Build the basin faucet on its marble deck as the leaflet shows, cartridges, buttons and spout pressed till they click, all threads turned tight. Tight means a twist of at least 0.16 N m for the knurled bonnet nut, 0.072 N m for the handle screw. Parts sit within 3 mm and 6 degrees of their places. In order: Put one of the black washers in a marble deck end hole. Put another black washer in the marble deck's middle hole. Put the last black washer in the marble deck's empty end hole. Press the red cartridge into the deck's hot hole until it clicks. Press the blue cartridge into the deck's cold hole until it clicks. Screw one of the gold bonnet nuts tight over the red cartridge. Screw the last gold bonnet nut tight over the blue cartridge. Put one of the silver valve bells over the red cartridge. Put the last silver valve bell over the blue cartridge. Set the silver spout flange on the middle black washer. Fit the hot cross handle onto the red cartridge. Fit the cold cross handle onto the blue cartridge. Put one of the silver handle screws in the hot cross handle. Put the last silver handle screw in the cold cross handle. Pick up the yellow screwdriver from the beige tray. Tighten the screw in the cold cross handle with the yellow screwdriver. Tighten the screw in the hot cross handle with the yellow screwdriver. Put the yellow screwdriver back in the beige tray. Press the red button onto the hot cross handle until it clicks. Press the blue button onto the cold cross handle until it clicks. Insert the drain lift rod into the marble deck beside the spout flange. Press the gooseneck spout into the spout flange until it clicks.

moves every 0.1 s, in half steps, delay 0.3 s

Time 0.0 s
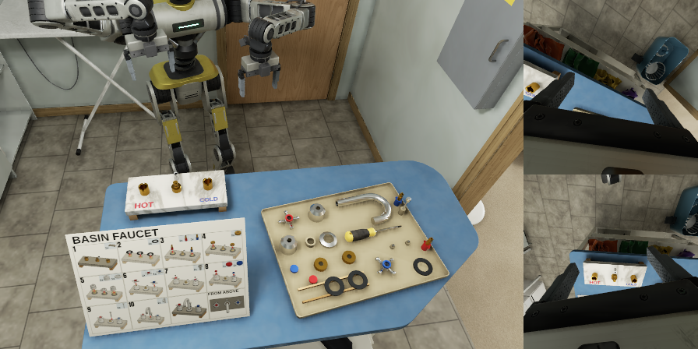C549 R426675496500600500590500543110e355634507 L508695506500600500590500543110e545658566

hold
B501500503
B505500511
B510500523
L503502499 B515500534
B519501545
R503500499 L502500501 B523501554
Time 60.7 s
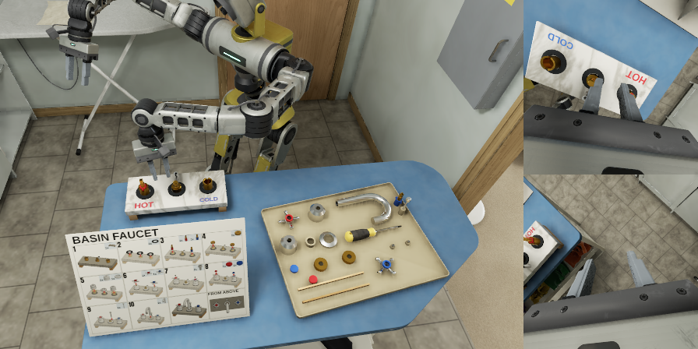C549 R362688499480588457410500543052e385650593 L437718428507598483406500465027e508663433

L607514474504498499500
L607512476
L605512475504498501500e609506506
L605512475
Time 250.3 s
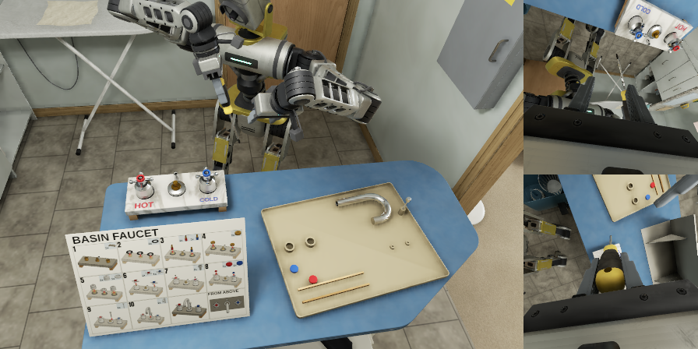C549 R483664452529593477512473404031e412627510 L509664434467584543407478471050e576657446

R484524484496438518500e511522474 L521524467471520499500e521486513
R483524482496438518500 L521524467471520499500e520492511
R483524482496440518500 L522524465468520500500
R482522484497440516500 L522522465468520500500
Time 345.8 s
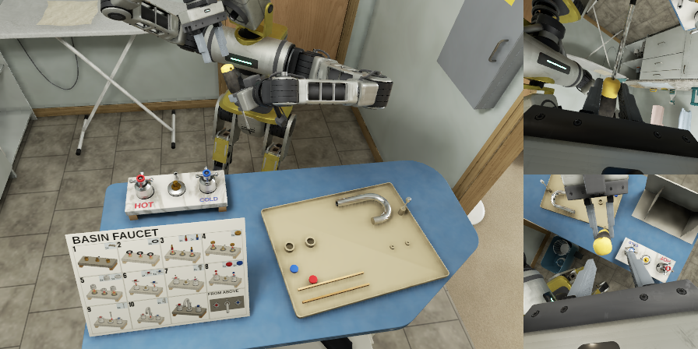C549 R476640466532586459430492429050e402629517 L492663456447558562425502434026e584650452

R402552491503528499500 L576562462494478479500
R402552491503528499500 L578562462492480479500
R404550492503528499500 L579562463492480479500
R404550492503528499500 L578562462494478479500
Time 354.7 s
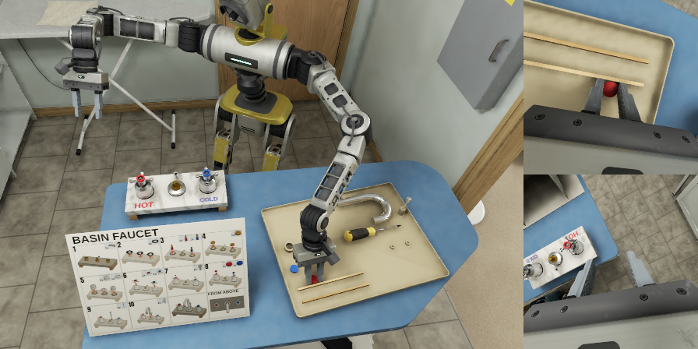C549 R383687457494588452401500512050e373664551 L551756365510592462403500474023e578678444

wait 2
L500478500
L497452501
L494424506500502500500e516458507
L486410512500504500500
L471408524500508500500
L457416536500512500500
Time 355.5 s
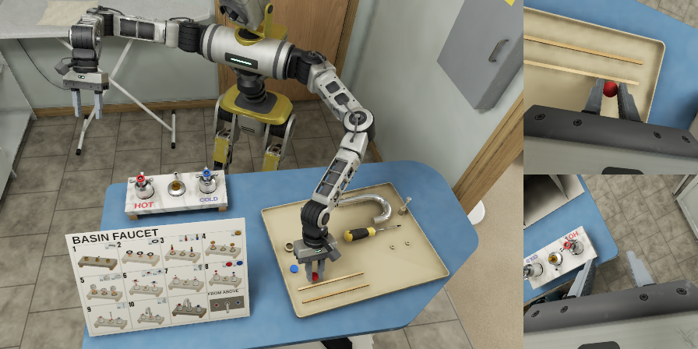C549 R383687457494588452401500512050e373664551 L551749365510592462403500475023e579676445

L445430547500516500500
L433446556502520501500
L425460562502522501500
L420470564502522501500e493474502
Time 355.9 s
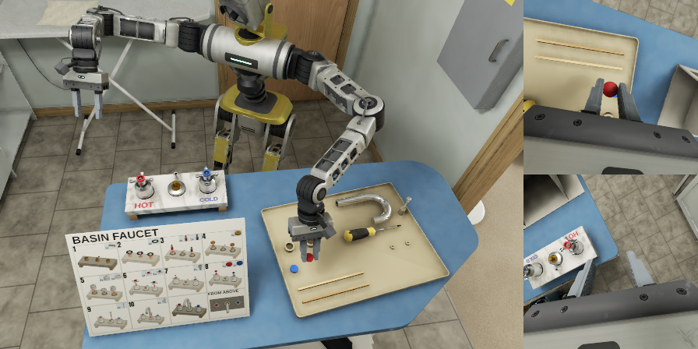C549 R383687457495588452401500512050e373664551 L543730371507592461402500482023e583667448

L419474566500522500500
L419474566500522500500
L418476564502524501500
L416476563502524501500
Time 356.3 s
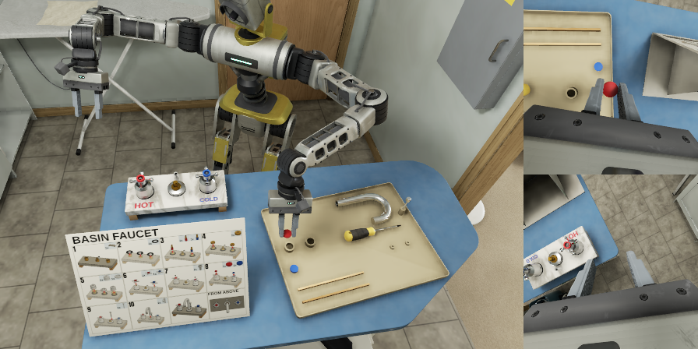C549 R383687457494588452401500512050e373664551 L529722383501592461400500496023e584661449

L415476561500522500500
L414478558500522500500e453476489
L411478555500524500500
L409480554500524500500
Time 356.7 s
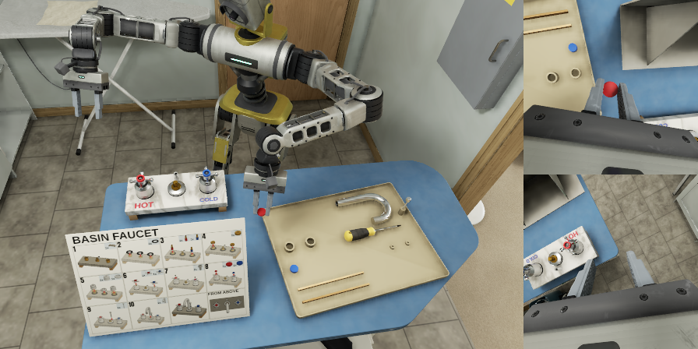C549 R383687457494588452401500512050e373664551 L509716398494592461401500515023e579658447

L407482552502524501500
L407482547502524501500
L405482545500524500500
L402484542500524500500e422488500
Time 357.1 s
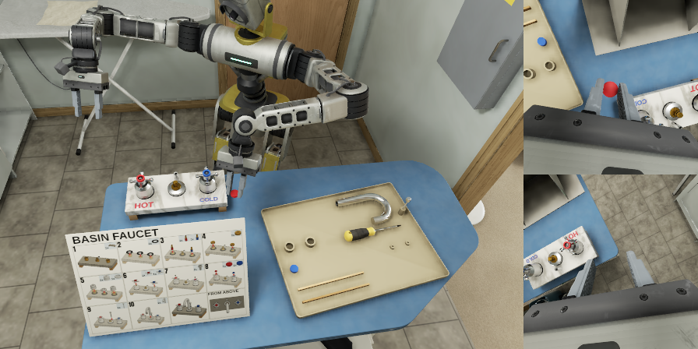C549 R383687457494588452401500512050e373663551 L489711410488592463405500532023e568653445

L401484539499524502500e420486506
L400484537499524502500e420494507
L400486535500522500500
L398488534500522500500
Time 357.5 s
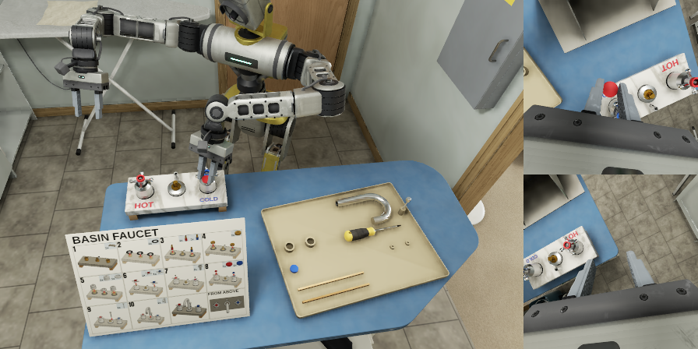C549 R383688457494588452401500512050e373664551 L468708419482592466413500549023e552651443

L399488532499524502500
L399490532499524502500
L401500533499524502500
L405516532499522502500
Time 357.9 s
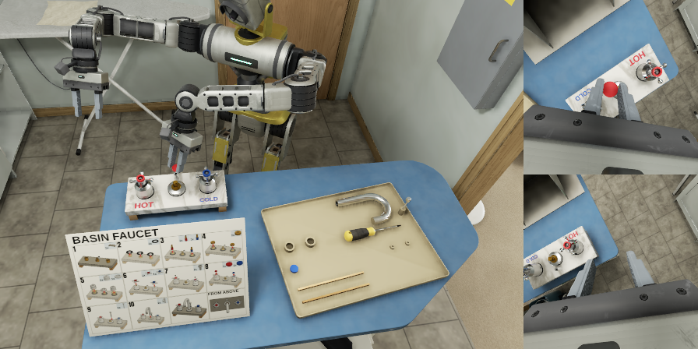C549 R383687457494588452401500512050e373664551 L445704426476592470422501563023e533650445

L425544524499516502500
L451566514499510502500
L477564505500506500500
L493546502
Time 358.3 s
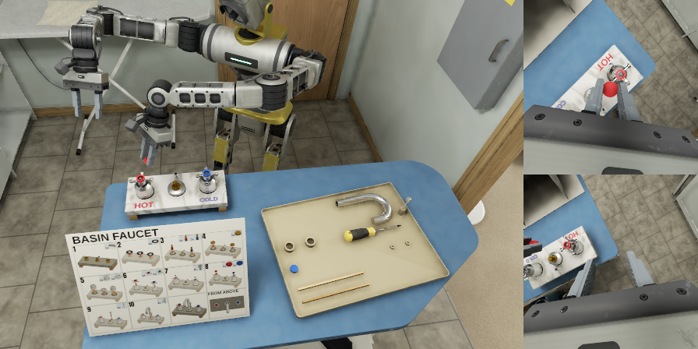C549 R383687457494588452401500512050e373664551 L425706433471592475434500575023e515655451

L498522499
hold
hold
L502500501
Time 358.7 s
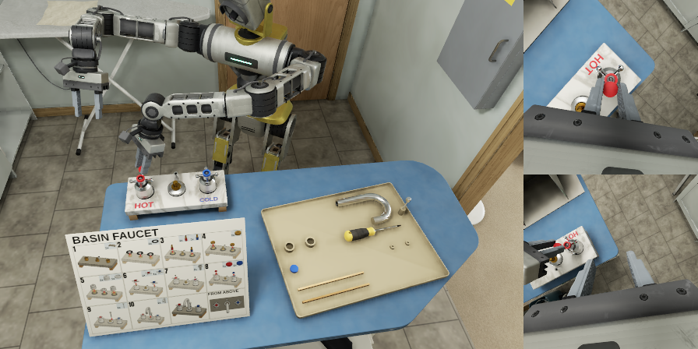C549 R383687457494588452401500512050e373664551 L420718434470592476437500578023e508662453

hold
hold
L489508494502500501490
L483516488
L484518491502500501500
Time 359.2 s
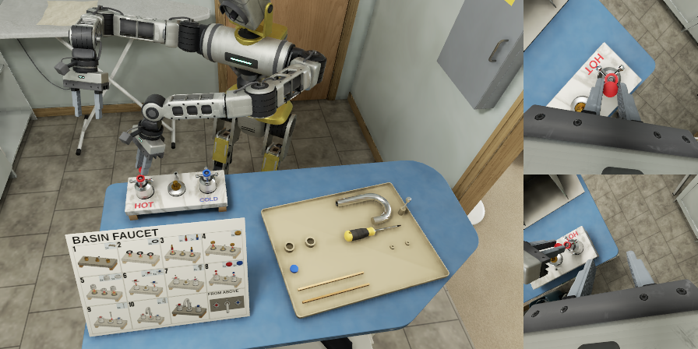C549 R383687457494588452401500512050e373664551 L420718434470592476437500578023e508662453

L493516496
L498514499
L500512500
L500514500
